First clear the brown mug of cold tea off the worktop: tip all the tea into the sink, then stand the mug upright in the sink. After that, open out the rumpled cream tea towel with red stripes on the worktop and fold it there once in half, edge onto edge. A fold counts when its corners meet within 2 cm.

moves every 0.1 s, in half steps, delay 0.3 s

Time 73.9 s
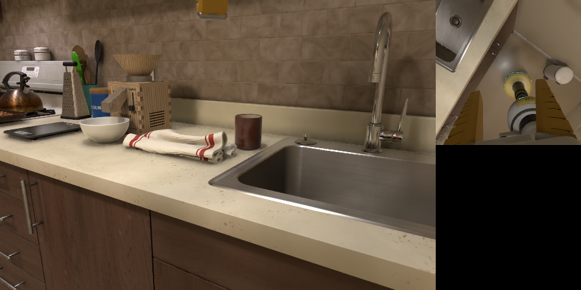C515 R502488317500600500523500403111e404403269

hold
R501504515500496498500
R504512540503492496500
R508518567505486497500
R512524590507480495500
R514528601509476494500
R513530603510476492500
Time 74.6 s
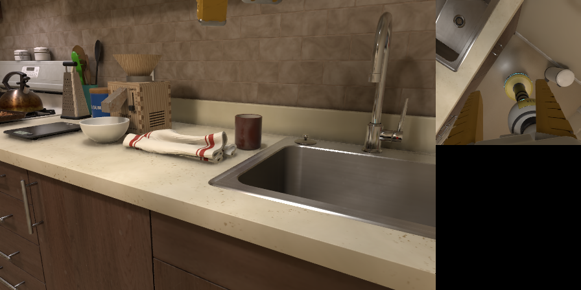C515 R503490325502600501529501404111e408402270

R513530603510476492500
R514528601510478492500
R514528601510478492500
R514528601509476494500
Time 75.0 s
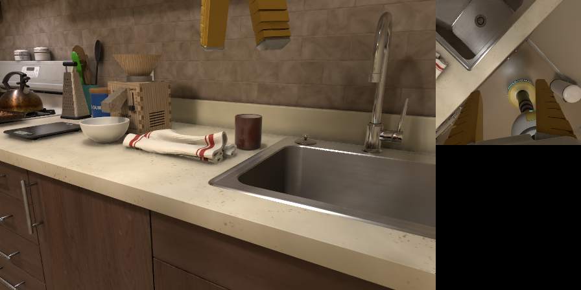C515 R506497347506600507546504411111e418402277

R513530603509476494500
R513528603512478492500
R512526601512478492500
R512528601509476494500
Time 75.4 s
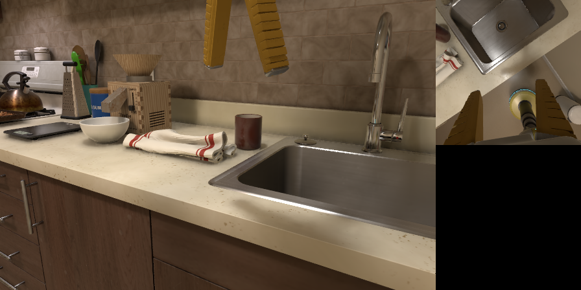C515 R509503369509599514560506421111e429403287

R514530601509476494500
R513528603510476492500
R513526603510478492500
R513528603510478492500
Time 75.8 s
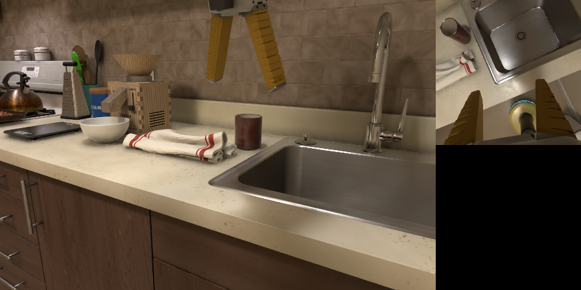C515 R511509391511597522574507433111e437407299

R514530601510476492500
R514528601510476492500
R513528603509476494500
R513528603509478494500
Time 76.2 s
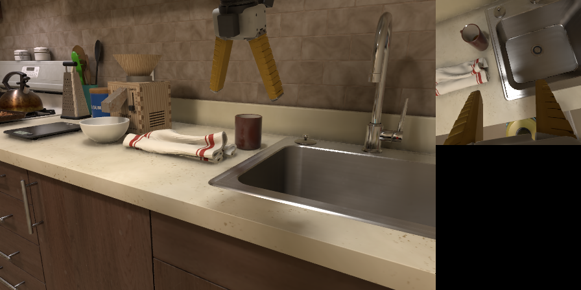C515 R514516413512595530584506447111e445414313

R514528601510478492500
R514528601510476492500
R514528601510476492500
R514528599510478492500
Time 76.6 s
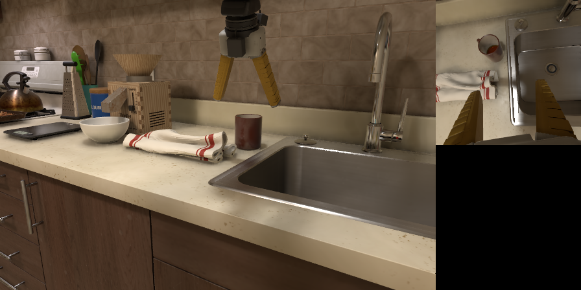C515 R516522436511592537593504462111e451425326

R511522584509482494500
R509518565507486495500
R508510539505490497500
hold
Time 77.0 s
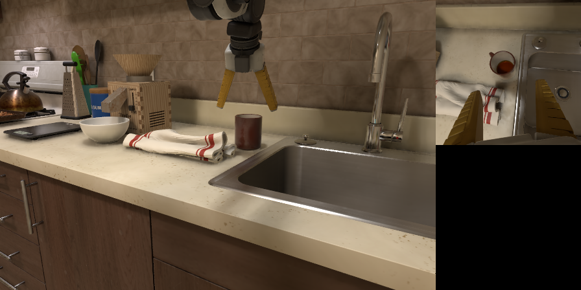C515 R519528457508590544598501479111e457440339

R502500502502500498500
hold
hold
R503508507
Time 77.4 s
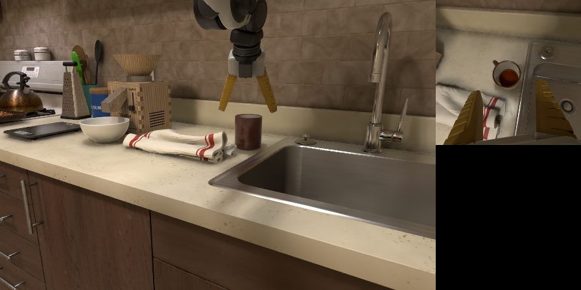C515 R520529462508589546599500483111e458444341

R502522519
R502534529
R504540531
R506544530
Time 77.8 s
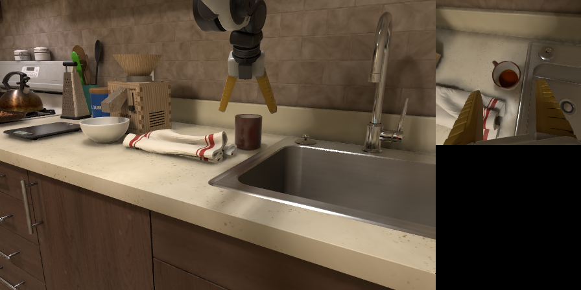C515 R520532464508588546598500483111e458446343

R506548530
R505544526
R504538519
R501524513
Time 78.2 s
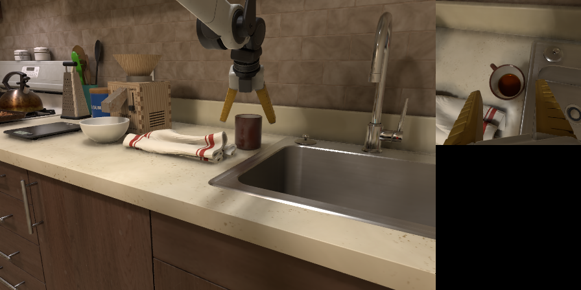C515 R521541470508589546598500483111e460457348

R501510506
hold
R500500498500500500460
R500500500500500500460
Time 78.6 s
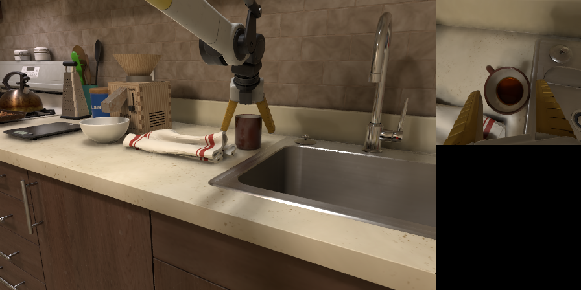C515 R521547473508588546598500483111e461464351

R500500500500500500460
hold
R500500500500500500460
hold
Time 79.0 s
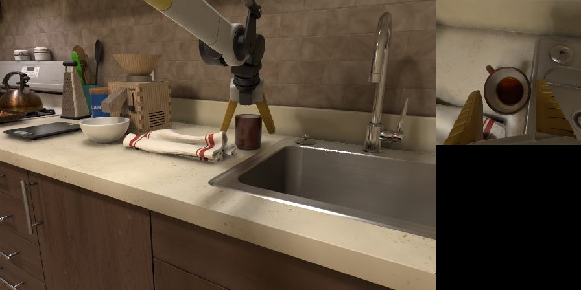C515 R521547473508588546598500483095e461464351

R500498500
hold
hold
hold
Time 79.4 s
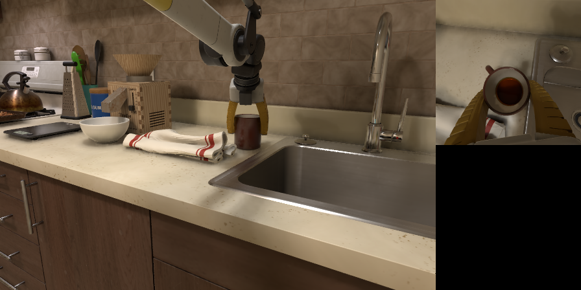C515 R522547473508588546598500483076e461464351

hold
hold
R500496500
hold
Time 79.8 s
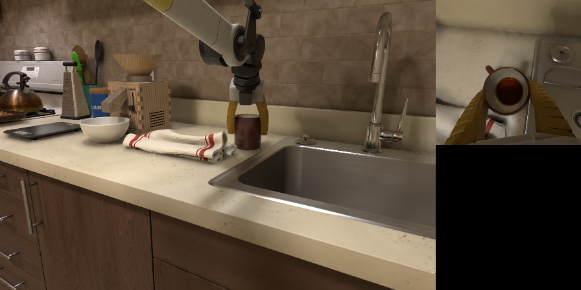C515 R522547473508588546598500483076e461464351

hold
R500494498
R505472495
R511448488502498500500
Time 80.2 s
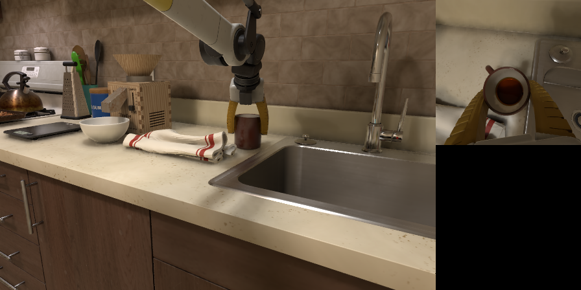C515 R522547473508589546598500483076e461464351

R520434472502496500500
R532434454500492500500
R543456433500486500500
R551478415500482500500
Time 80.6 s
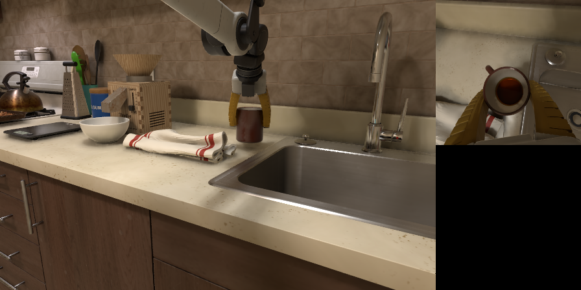C515 R524538470507588546599500484076e462458348

R552492407500480500500
R553498403500478500500
R553500405498478500500
R555500405496480499500
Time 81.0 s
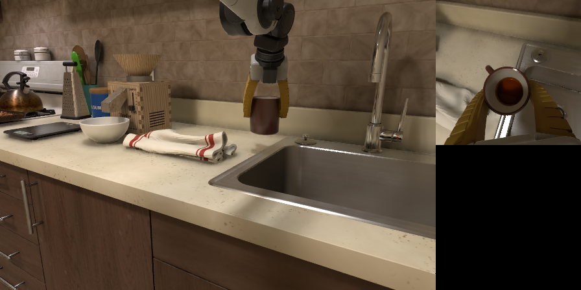C515 R534532453502588547600500497076e466448338

R555500405493480496500
R555502403489482494500
R555502401486484489500
R553500405482484486500
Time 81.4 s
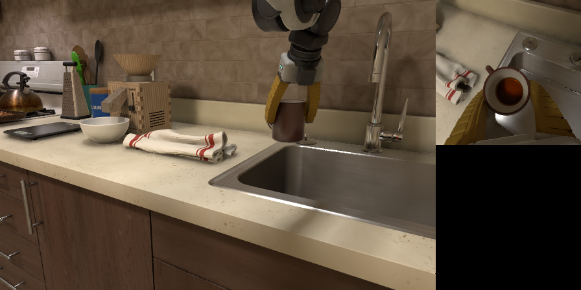C515 R546532433495589545599499513076e473444329

R552500409477486483500
R548500418474490478500
R538498436472492476500
R523496458472494476500
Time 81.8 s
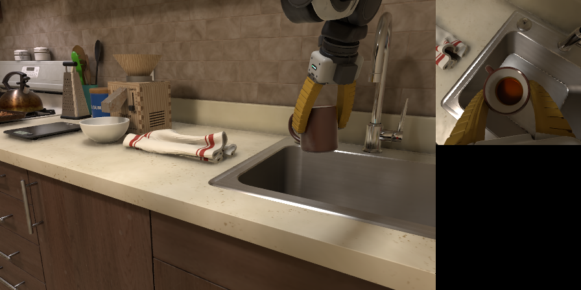C515 R557533412499594534596492525076e475441323

R515494479473498474500
R508494491473500472500
R503492496473500474500
R502492498472500476500
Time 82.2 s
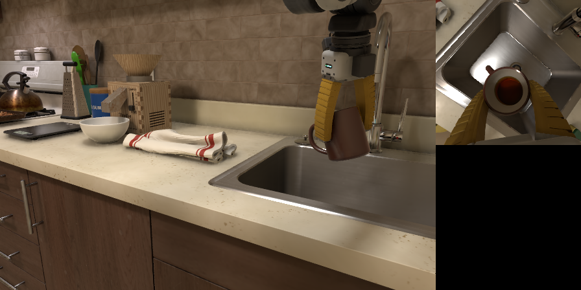C515 R564532401516598515593480532076e473438323

R502494500483500484500
hold
hold
hold
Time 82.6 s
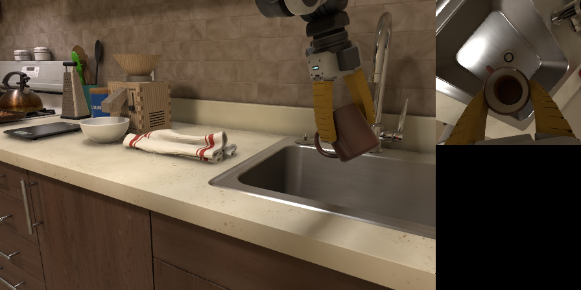C515 R564532401531595498589472537076e469438327

hold
R500500502
R498500502
R498500502
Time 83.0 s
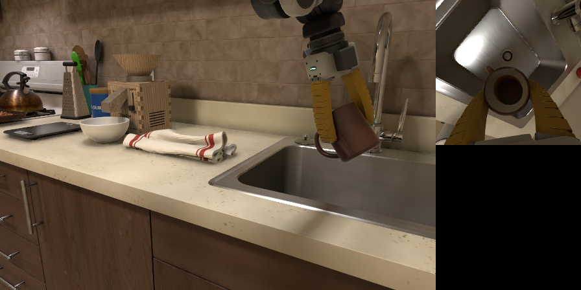C515 R565532401532595498589471537076e469438328

hold
hold
R500496498488500487500
R502494498478500477500
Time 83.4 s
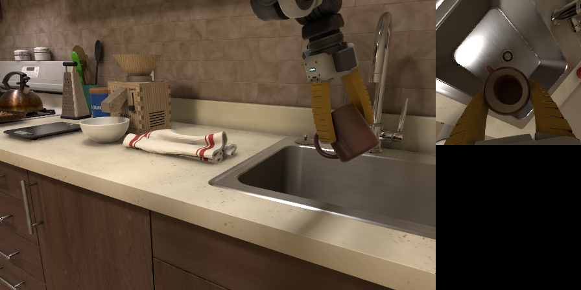C515 R564532401532595498589471537076e469439328

R500492502473500474500
R500492500473500474500
R498492500474500476500
R495492503476500477500
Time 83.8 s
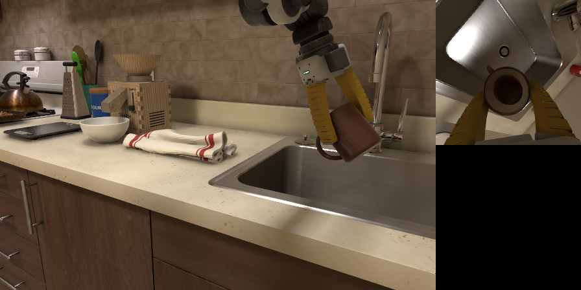C515 R565531401544589486584465541076e467440332

R495494503478502477500
R495494503478500479500
R495494503478500479500
R495494503478500479500
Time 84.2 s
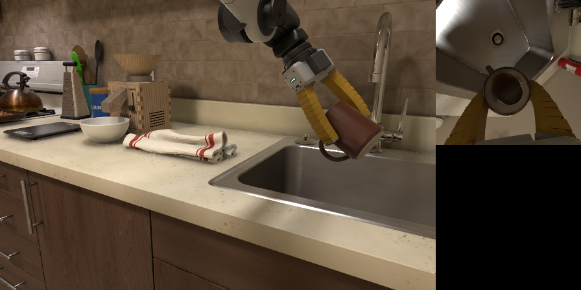C515 R564530401558576471578459547076e464444338

R495496505478500479500
R495496505478500479500
R494494507480500479500
R492494507480502479500
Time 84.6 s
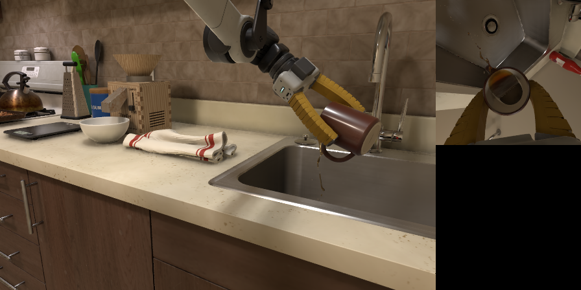C515 R564529402569560459571456555076e462451343

R492494507478500479500
R492494507478500479500
R492492507478500479500
R492492507478500479500
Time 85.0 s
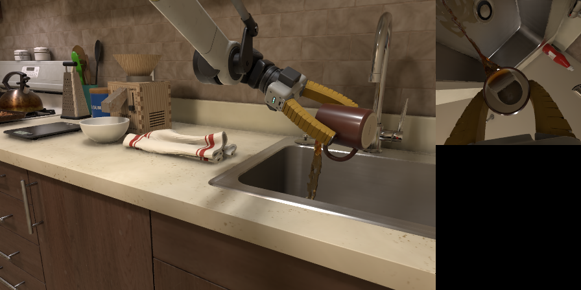C515 R562529403577542451564455562076e461459349

R492492509478500479500
R492490509480500479500
R492492507481500482500
R495494505487500485500
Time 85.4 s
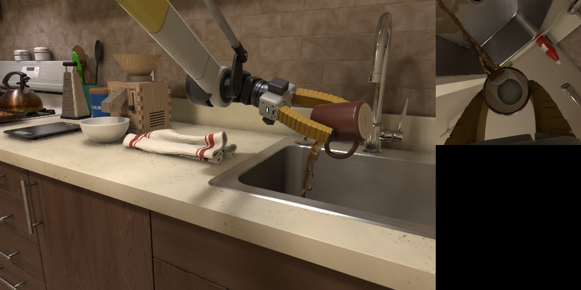C515 R561527405582521446557456570076e460468353

R497496504492500490500
hold
hold
hold
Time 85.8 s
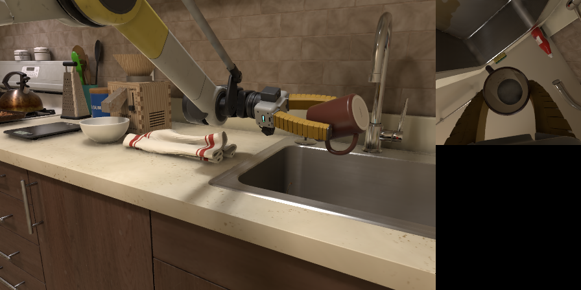C515 R560526406583506445552458574076e459475356

hold
hold
R500498498
hold
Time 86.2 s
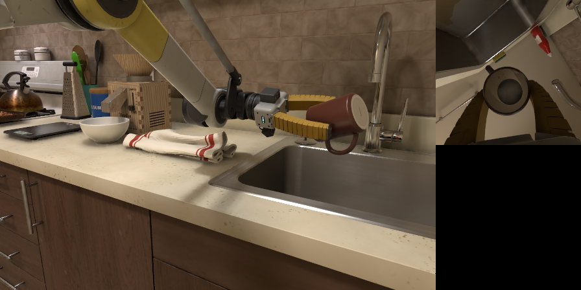C515 R560526406583506445552458574076e459475356

hold
hold
R502500498507500508500
R505502495515500515500
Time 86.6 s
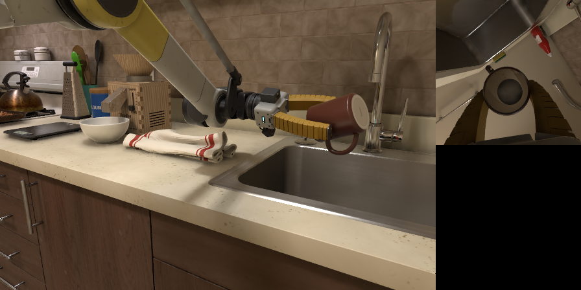C515 R560526406583506445552458574076e460475355

R508504489526500524500
R511508486534500532500
R513510484539500539500
R513510484544500544500
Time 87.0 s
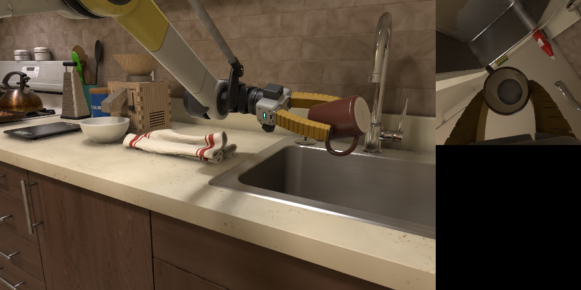C515 R561527405582520446557455569076e460468353

R509508488544500542500
R506508491544500542500
R506508493546500544500
R505508495546500544500
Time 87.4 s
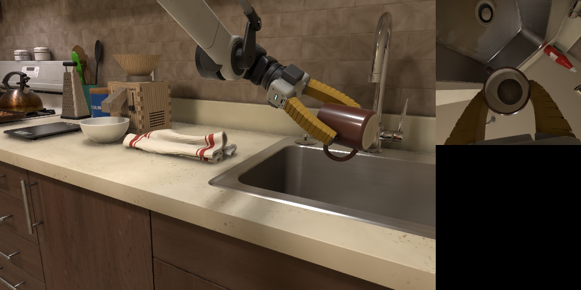C515 R564529402569559459571455555076e462451344

R502512500546500542500
R500520508547504540500
R495546525546514534500
R489574543545522528500
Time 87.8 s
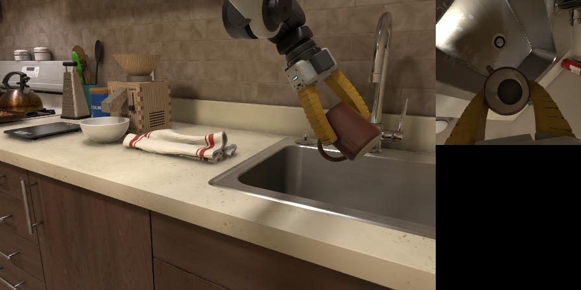C515 R564532401544589485585465540076e467441332

R487590554542526523500
R486594558540530523500
R486596558538532522500
R483598560538532522500
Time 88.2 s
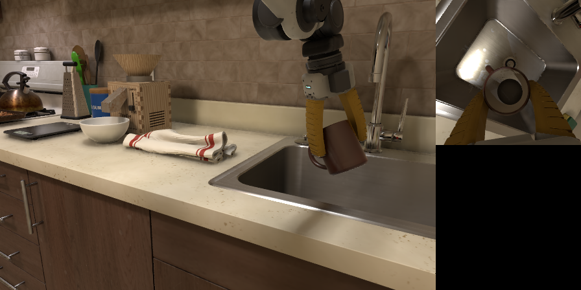C515 R562546409523597512595475516076e473445330

R484594556537528520500
R488584547531524517500
R491572533524520513500
R494558519514512509500
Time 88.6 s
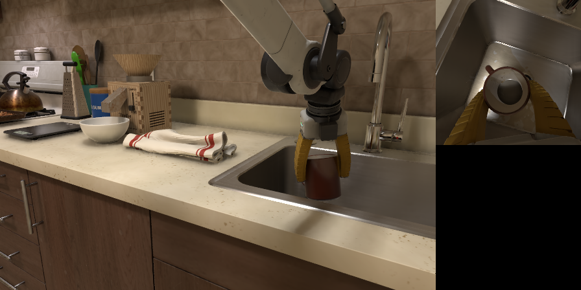C515 R559566422513593534599490489076e479458333

R496544509507506504500
R499538506
R499536504502502500500
R500534502
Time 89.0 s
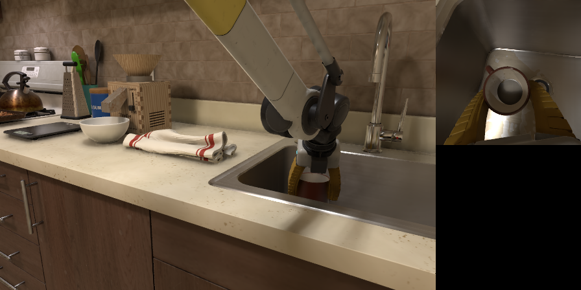C515 R558579427511589545597499477076e482468336

R500532500
R498530500
R498518500
hold
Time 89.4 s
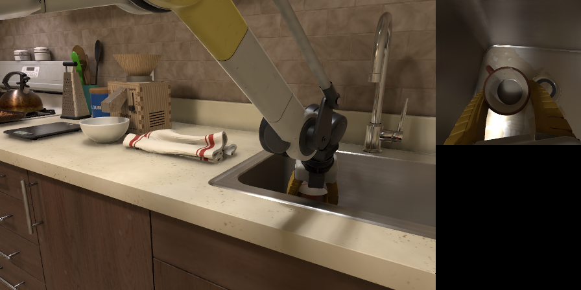C515 R558587428511588546597500476076e483474337

hold
hold
R500502500500500500533
hold
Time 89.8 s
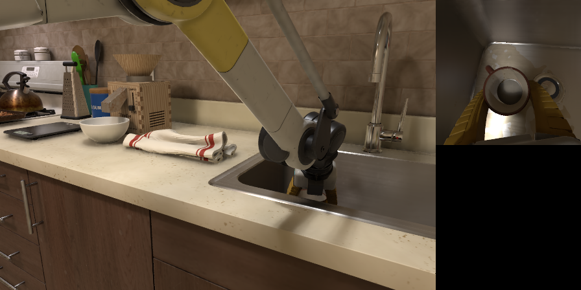C515 R557589428511588546597500477076e484476337

hold
hold
hold
hold
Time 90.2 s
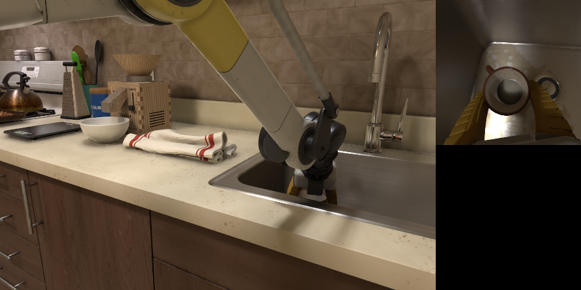C515 R557589428511588546597500477076e484476337

hold
hold
R499488494
R497466483
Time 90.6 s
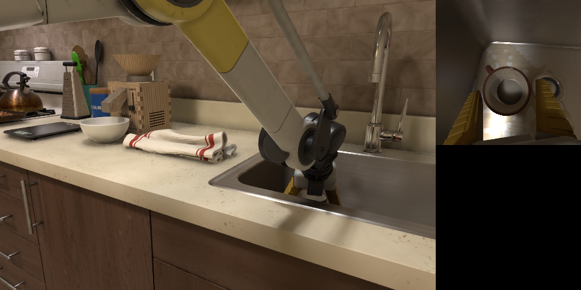C515 R557590428511588546597500477111e484476337

R494440470
R491418463
R490404467
R495398476
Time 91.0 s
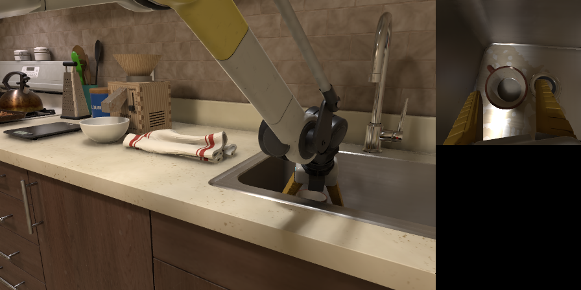C515 R557582424511588546597500476111e483468335

R497394487
R497394495502498502500
R487404503505490503500
R471414510510478502500
